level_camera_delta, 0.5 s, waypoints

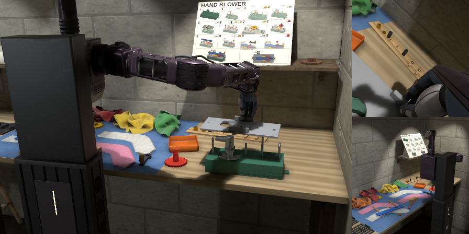R 234 404 1283, -8 99 -9, 25 11 96, 1, tips 13 32 104, 17 45 105, 3 45 105, -10 44 101, -22 42 91. Base. Camera 579, -1 29 96, 100 4 0

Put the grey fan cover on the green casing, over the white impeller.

R513507483497495501499t501532482i499479489m500497499r501496498l500499500 B500501500
